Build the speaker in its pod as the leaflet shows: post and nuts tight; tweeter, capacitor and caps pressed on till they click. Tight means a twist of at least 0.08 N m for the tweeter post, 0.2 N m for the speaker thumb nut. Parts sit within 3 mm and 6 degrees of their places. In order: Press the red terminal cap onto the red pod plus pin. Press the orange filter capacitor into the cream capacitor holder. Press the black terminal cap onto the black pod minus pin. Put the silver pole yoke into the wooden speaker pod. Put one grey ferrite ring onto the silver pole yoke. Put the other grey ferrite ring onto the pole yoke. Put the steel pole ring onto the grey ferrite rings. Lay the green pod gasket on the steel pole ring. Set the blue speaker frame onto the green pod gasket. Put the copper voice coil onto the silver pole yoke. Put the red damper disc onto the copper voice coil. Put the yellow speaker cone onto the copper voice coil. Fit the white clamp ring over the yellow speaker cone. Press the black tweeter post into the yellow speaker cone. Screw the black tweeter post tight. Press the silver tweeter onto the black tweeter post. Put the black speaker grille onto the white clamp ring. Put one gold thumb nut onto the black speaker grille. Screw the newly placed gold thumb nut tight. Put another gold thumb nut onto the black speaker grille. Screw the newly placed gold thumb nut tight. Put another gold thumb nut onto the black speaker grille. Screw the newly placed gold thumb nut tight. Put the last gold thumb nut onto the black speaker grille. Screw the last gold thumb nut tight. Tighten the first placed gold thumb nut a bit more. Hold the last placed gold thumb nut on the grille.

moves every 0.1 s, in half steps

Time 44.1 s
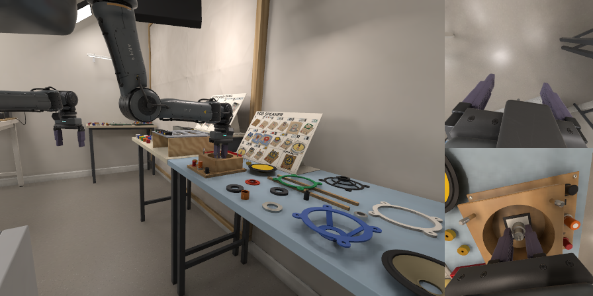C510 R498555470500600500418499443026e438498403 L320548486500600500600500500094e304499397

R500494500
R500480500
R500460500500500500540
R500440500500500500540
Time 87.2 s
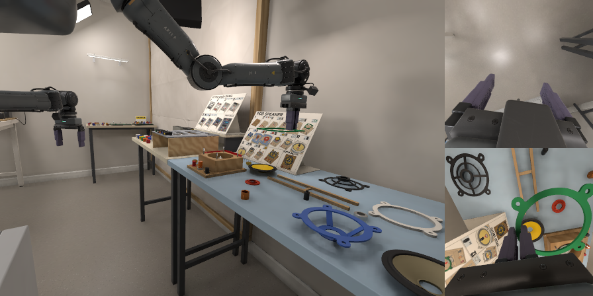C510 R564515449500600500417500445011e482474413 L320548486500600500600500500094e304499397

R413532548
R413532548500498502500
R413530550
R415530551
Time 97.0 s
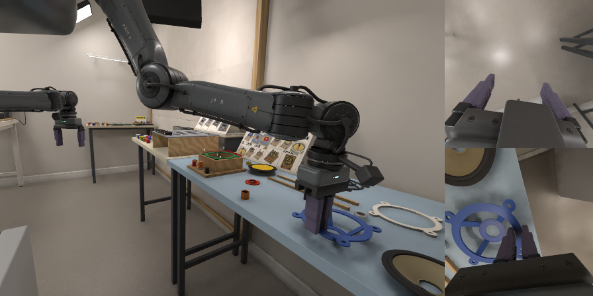C510 R549556345500600500412500453015e465488371 L320548486500600500600500500094e304499397

R496460512
R486454526
R471462552
R459474576500498500500
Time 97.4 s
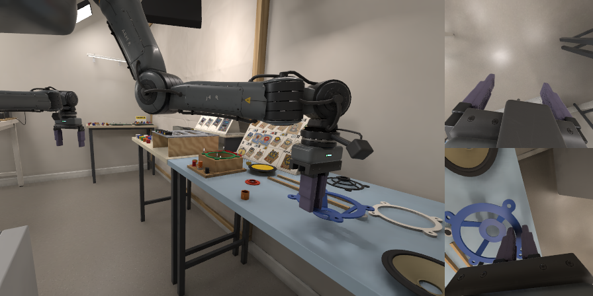C510 R546547351500600500412500453015e461492377 L320548486500600500600500500094e304499397

R453482588
R451486591502498502500e441522551
R451486591502496502500
R452486591
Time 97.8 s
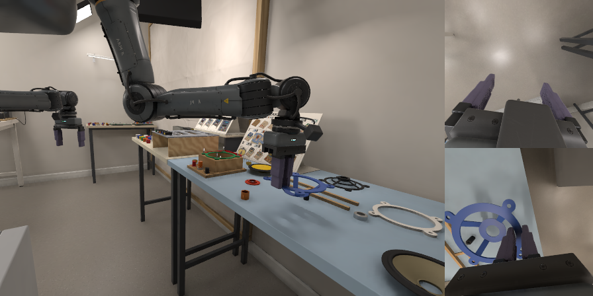C510 R535543371500600500413500451015e448497388 L320548486500600500600500500094e304499397

R453486592500498500500
R451486591500498500500
R451486591502496500500
R451486591
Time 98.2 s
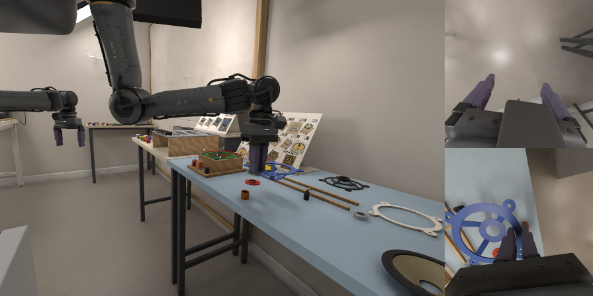C510 R525540389500600500414500449015e436499395 L320548486500600500600500500094e304499397

R453486592500498500500
R453486592500498500500
R451486589
R451486589502498500500
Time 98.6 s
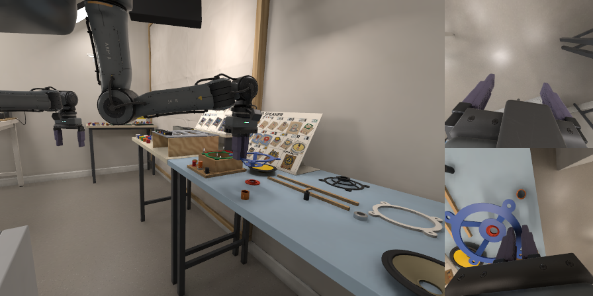C510 R513536412500600500415500448015e426499397 L320548486500600500600500500094e304499397

R453486590502496500500
R453486592
R453488592500498500500
R451490591500496500500
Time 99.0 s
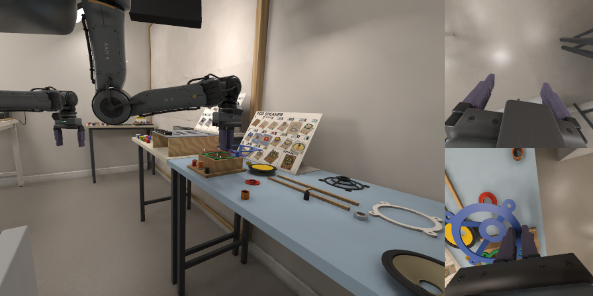C510 R502534432500600500416500446015e422499397 L320548486500600500600500500094e304499397

R451492591
R453496590502498502500
R456500584
R459506576500498500500
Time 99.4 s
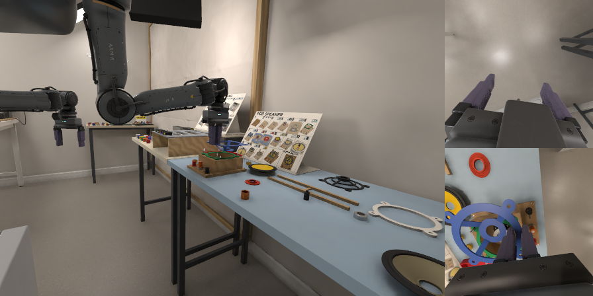C510 R492533450500600500417499444015e423499398 L320548486500600500600500500094e304499397

R470514558
R482522536502498500500
R491522517
R497516506
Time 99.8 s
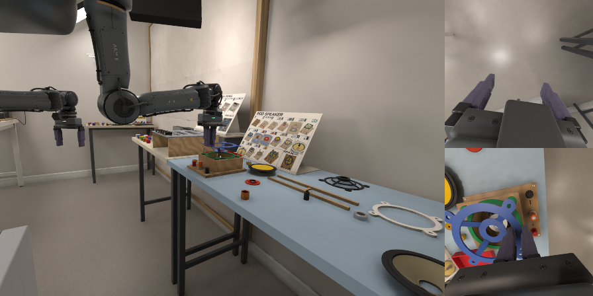C510 R486536461499600500418499443015e424499399 L320548486500600500600500500094e304499397

R500512500
R502508500
R500504500
hold
